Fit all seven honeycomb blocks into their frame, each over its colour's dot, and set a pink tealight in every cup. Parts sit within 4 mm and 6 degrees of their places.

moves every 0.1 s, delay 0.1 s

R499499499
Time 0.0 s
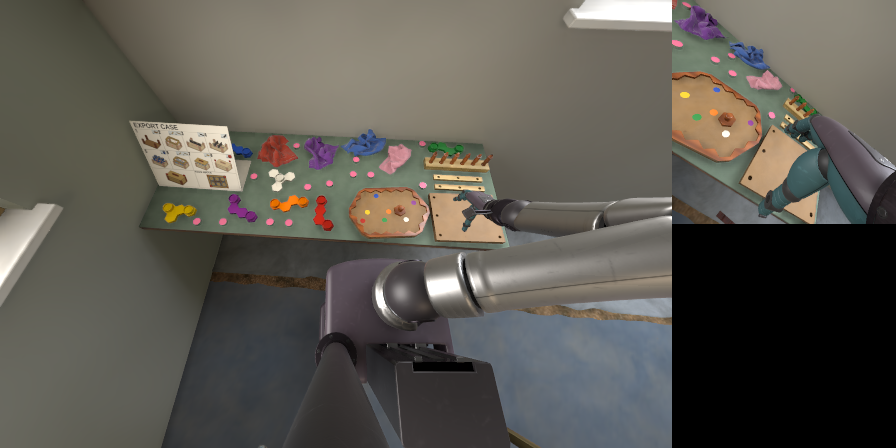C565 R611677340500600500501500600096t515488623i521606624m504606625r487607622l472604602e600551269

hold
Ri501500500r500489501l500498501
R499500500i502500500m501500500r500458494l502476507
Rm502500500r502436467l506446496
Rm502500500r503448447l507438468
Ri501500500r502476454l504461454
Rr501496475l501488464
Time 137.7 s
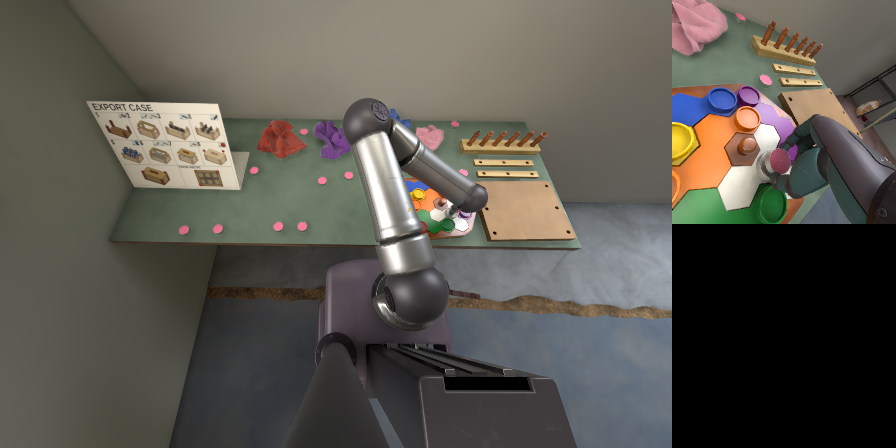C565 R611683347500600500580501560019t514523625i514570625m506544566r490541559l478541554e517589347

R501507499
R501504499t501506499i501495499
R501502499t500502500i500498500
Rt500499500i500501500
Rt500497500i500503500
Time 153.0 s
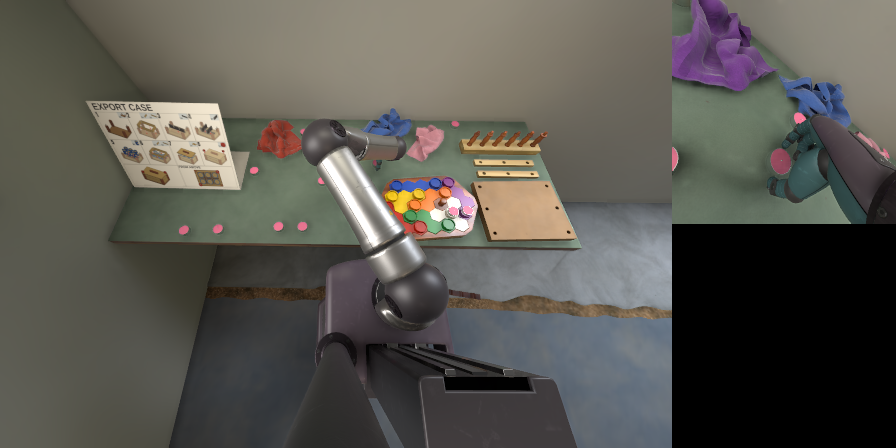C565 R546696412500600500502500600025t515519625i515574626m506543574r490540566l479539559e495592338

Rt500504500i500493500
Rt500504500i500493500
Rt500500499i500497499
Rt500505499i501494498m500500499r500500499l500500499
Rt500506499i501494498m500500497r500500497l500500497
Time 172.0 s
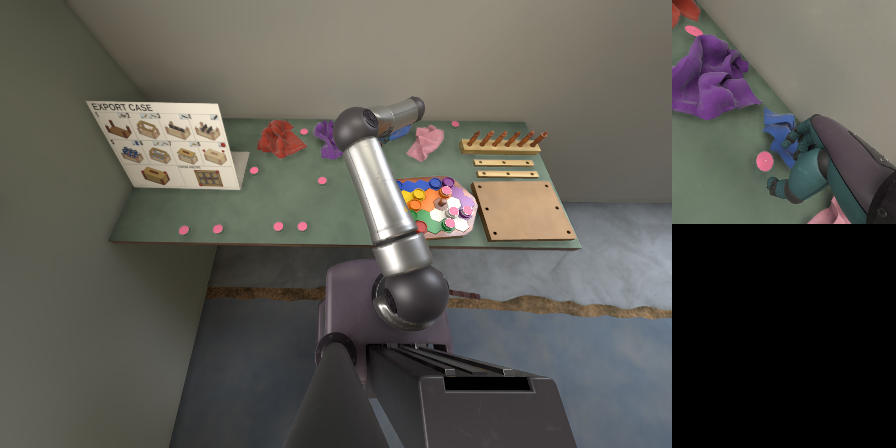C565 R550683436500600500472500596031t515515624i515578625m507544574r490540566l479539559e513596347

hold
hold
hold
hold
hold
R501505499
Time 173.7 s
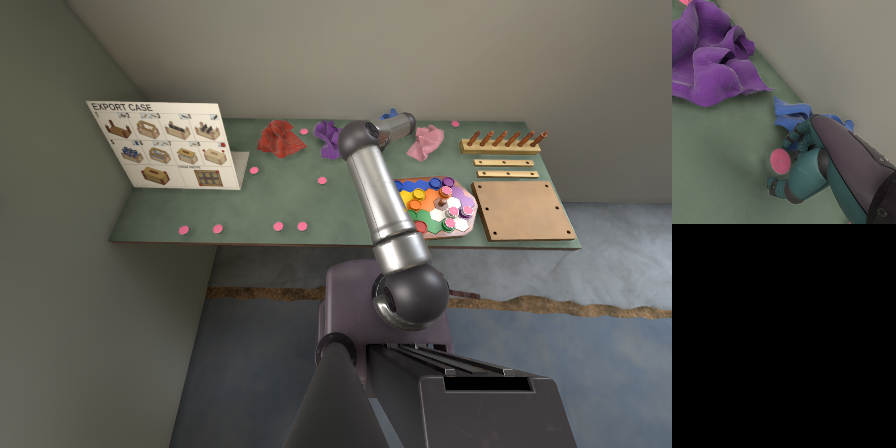C565 R550696437500600500473500596026t515519624i515574625m507544574r490540566l479539559e515603349

Rt500504500i500496500
Rt500504500i500496500
Ri500496500
Rt500499500i500499500
Rt500504499i500496499m500500499r500500499l500500499
Rt500505499i500495499m500500497r500500497l500500497
Rt501507499i501495499
Rt500506499m500500497r500500497
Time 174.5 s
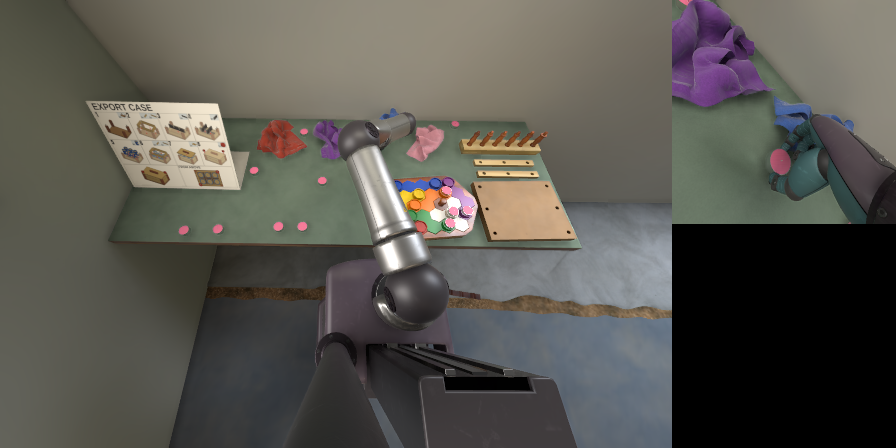C565 R550696437500600500473500596020t515522624i515570625m507544572r490540564l479539558e515603349

Ri501495499m500500497r500500497l501501498
Rm500500497l501501498
Rm500500497r500501497l500501498
R501497499
R501488499
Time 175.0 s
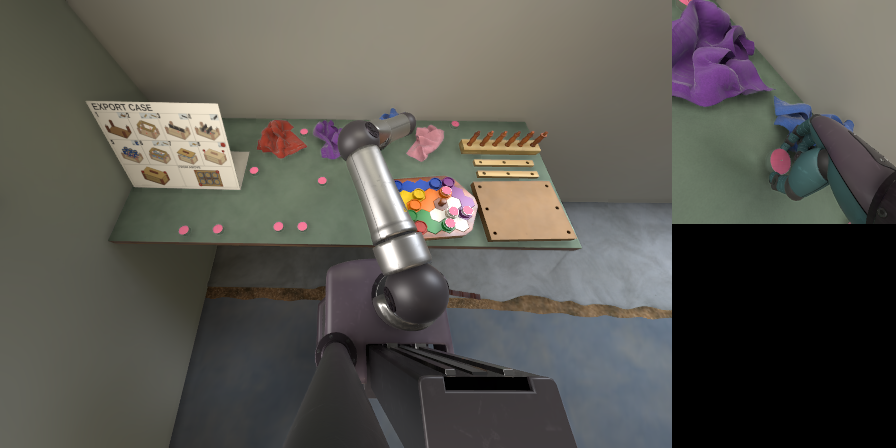C565 R550696437500600500473500596020t515523624i515570625m507544568r490541560l478540554e515603349

R501476499500501500500
R504459496500503500500
R508448491500505500500e489468490
R517445481500506500500e489464488
R527451472500507500500
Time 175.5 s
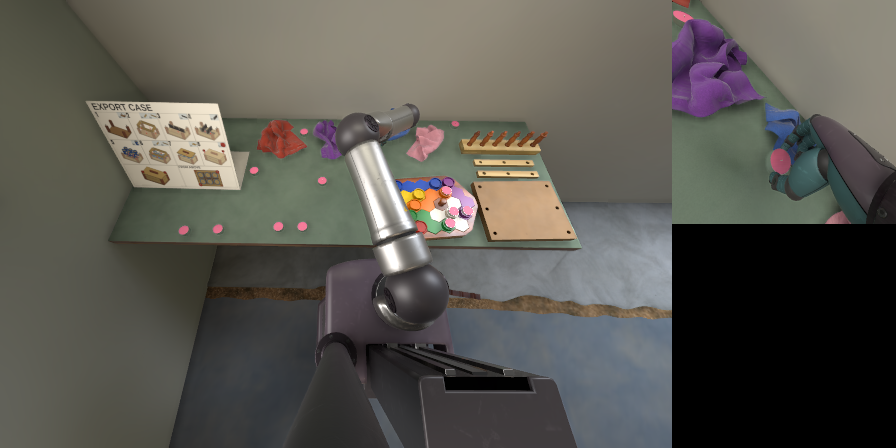C565 R552680434500600500477500597020t515523624i515570625m507544567r490541559l478540554e512592346

R535463463500508500500
R540473458500509500500
R543482454499508500500e505476492
R545489452499508500500e508482495
R546494452499508500500e511486497
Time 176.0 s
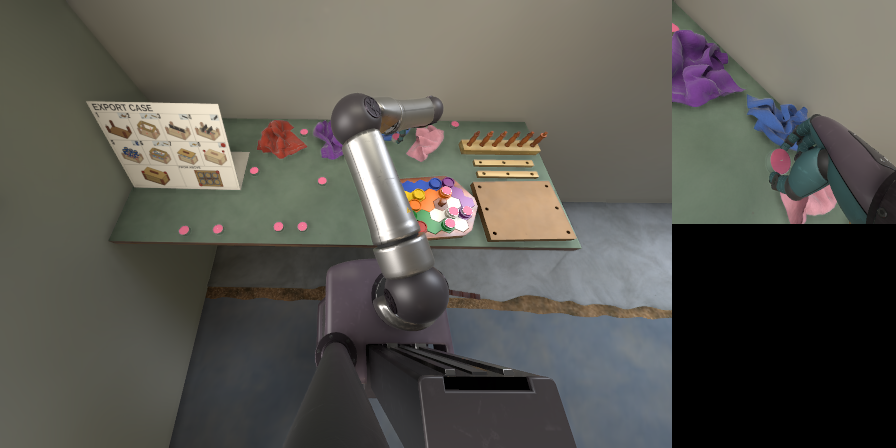C565 R566669419500600500488500599020t515523624i515570625m507544567r490541559l478540554e512579341

R546498451500508500500e513488499
R545500452500508500500e516490500
R545502451500508500500e518493502
R545504452500508500500e521496504
R545508452500508500500e524500506
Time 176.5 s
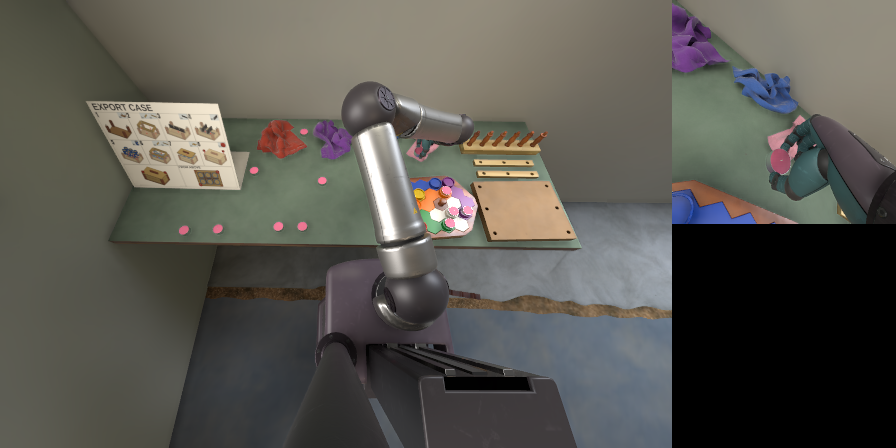C565 R587668397500600501501499600020t515523624i515570625m507544567r490541559l478540554e519575341

R543517455499508500500t501505499m500500499r500501499l501500499e526507509
R539525459499508500500e527512511
R527531471499506500500e522518512
R515530483e515519511
R505522493
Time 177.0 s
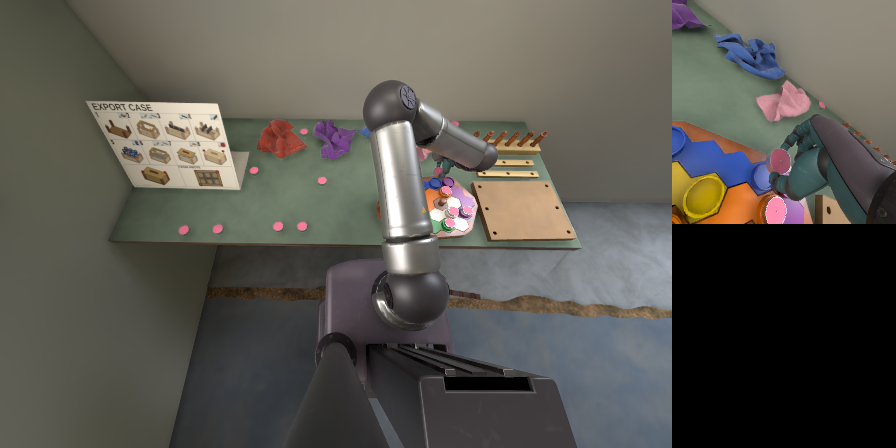C565 R601677382500600500511500599020t515523624i515570625m507544567r490542559l479540553e529580346

hold
R501502499
hold
hold
R500504499
R500508498
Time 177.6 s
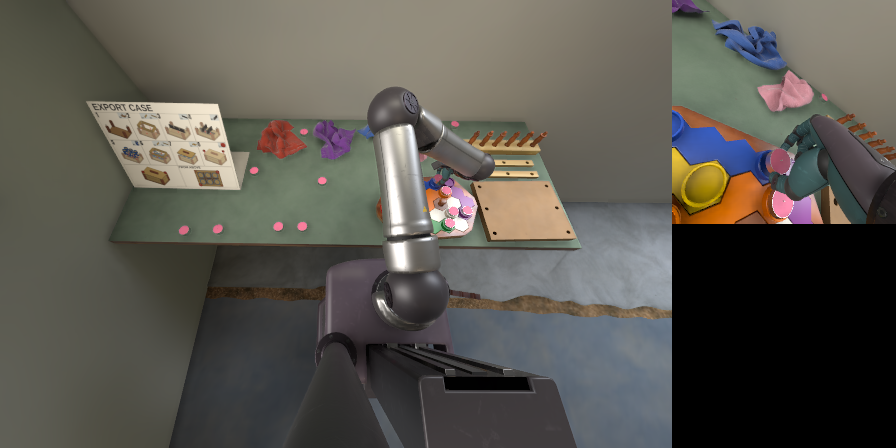C565 R602682381500600500511500599020t515523624i515570625m507544567r490542559l479540553e529582347

R500511498
R501511499
R501508499
R501505499t500504500i500496500
Rt500501500i500499500
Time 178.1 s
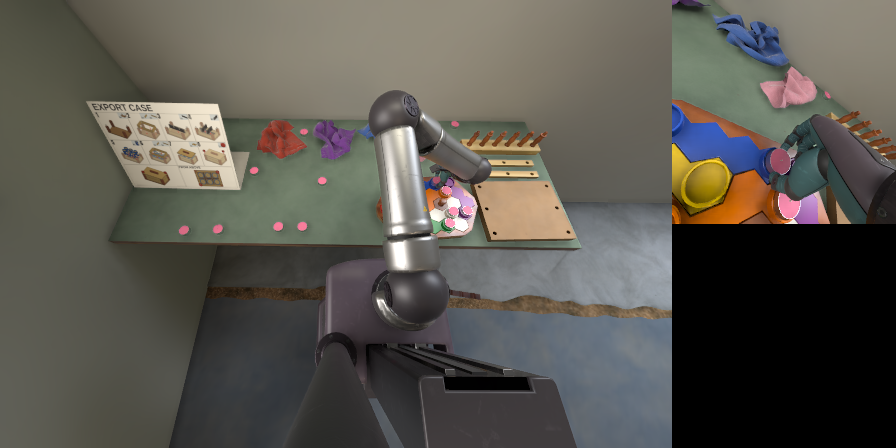C565 R602686381500600500511500599020t515523624i515570625m507544567r490542559l479540553e531584348

Rt500499500i500501500
R500500499t500497500i500503500
Rt500495500i500505500
hold
Ri500503500
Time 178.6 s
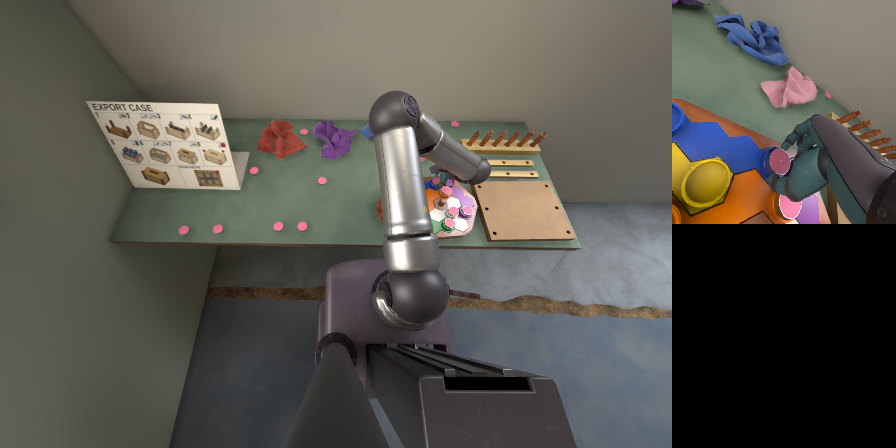C565 R602686381500600500511500599027t515518624i515575625m507544567r490542559l479540553e531584348

Ri500502500m500500504r500500502l500499502
Rt500499500m500500506l500499504
hold
Rt500499500i500501500m499500504r500500502l500499504
Rl500500502
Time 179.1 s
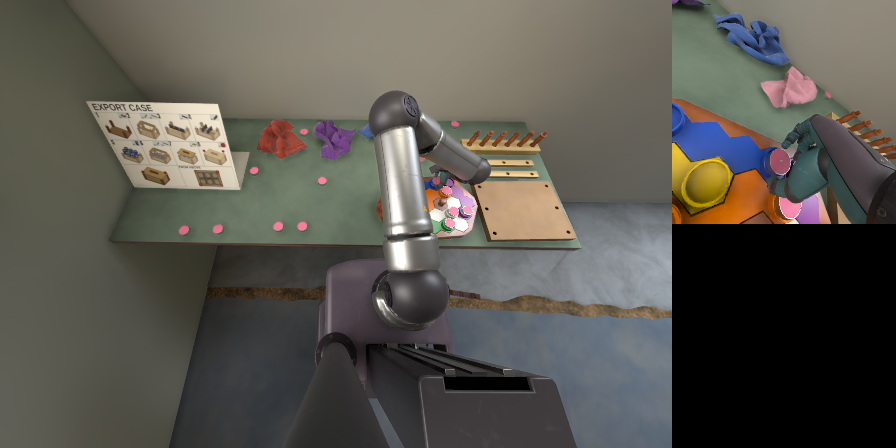C565 R602686381500600500511500599030t515516624i515577625m506544574r490542562l478539559e530584348

Rr500500502l500500502
Rm500500501r500500502
hold
Rr500500502
R500497499
R500487499r500499501
R497474499r500499501
R482465501e479475486
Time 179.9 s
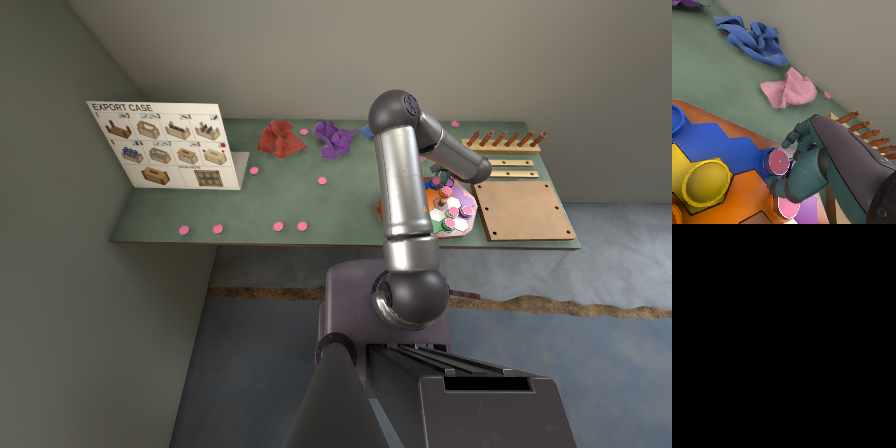C565 R601681381500600500511500599030t515516624i515578625m506544574r490541565l478539559e530582347

R464464502501499501500r500499501e464471480
R446472503e452473476
R436482503500499500500e448476472
R432490503500499500500e448480470
R431495504500498500500e450485469
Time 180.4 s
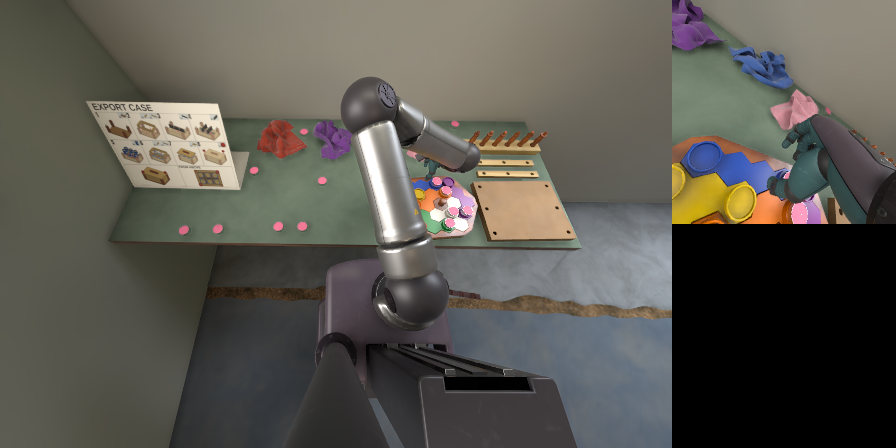C565 R580671382500600500510500600030t515516624i515578625m506544574r490540566l478539559e511570337

R431497504
R431499504500498500500
R431499504
R431499503500498501500
R431499503e467491463
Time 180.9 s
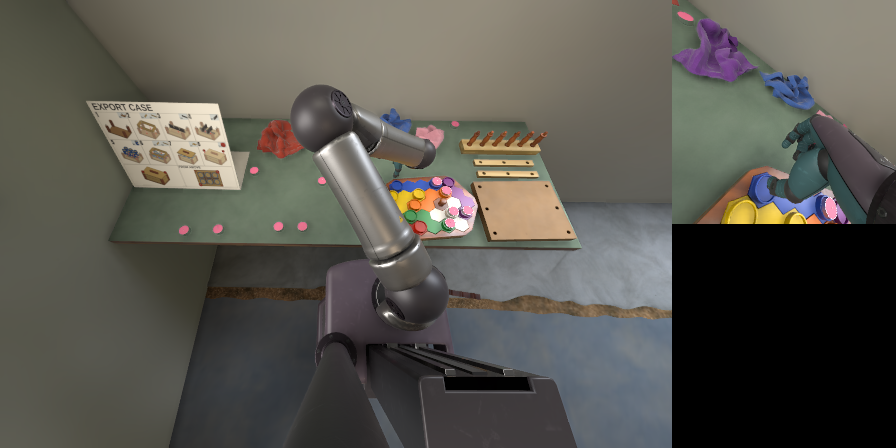C565 R551671385500600501508499600030t515516624i515578625m506544574r490540566l478539559e493565322

R431499503500498501500
R431499504500498500500
R431499504
R431501504500498500500
R431502504
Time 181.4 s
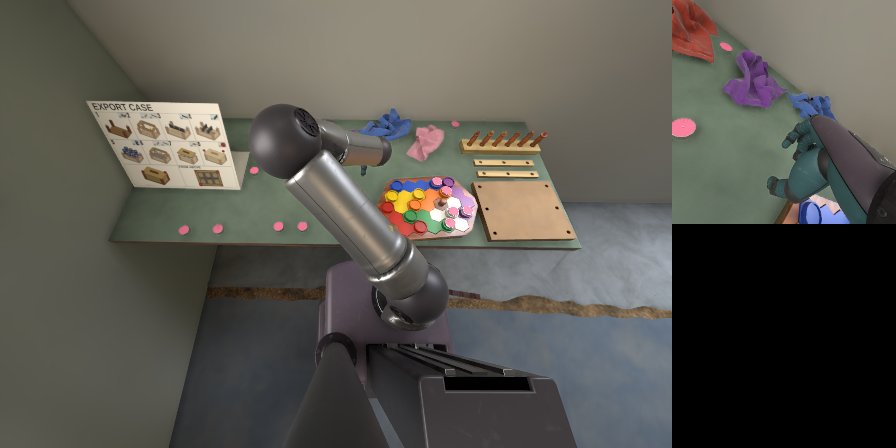C565 R521671387500600500505500600030t515516624i515578625m506544574r490540566l478539559e483561307

R432506504
R433511504500498500500
R438522504
R445532503
R462539502
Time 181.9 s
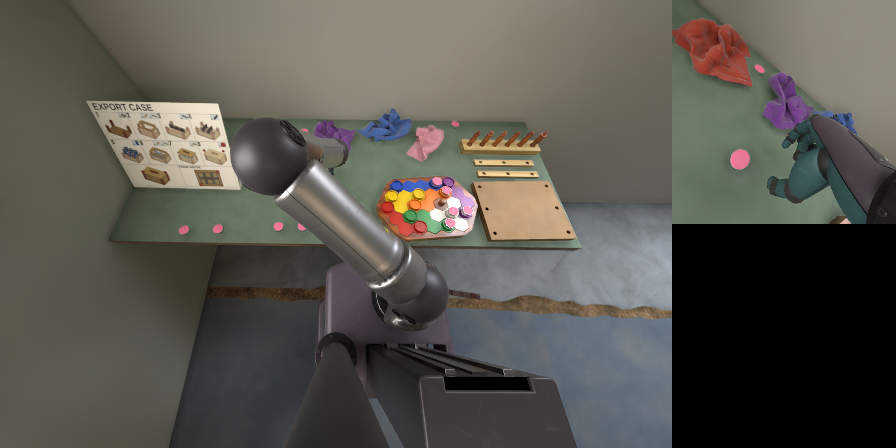C565 R493678389500600500503500600030t515516624i515578625m506544574r490540566l478539559e478563302

R479537500500499501500
R494525500
R499512499
R501502500501500500500
hold
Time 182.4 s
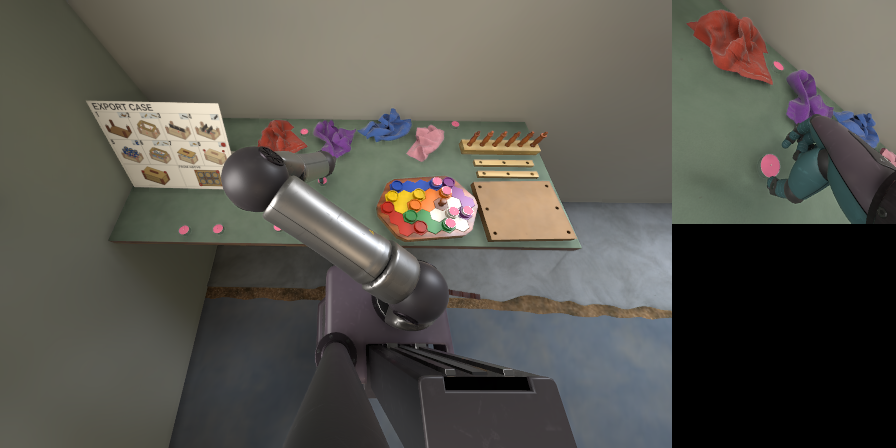C565 R488688389499600500502500600030t515516624i515578625m506544574r490540566l478539559e470574302

R501499499
R501501499
R502506498
R502512498
R502518498
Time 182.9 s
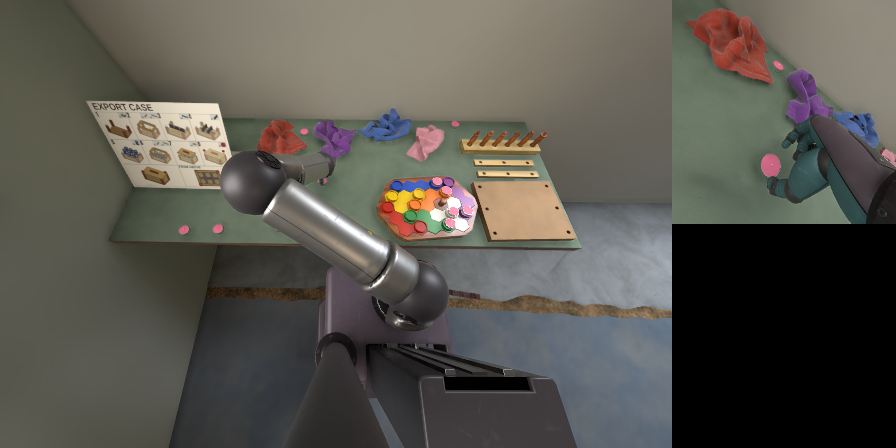C565 R488690389500600500502500600030t515516624i515578625m506544574r490540566l478539559e469577302

R501520499
R501516500
R501510500
hold
hold
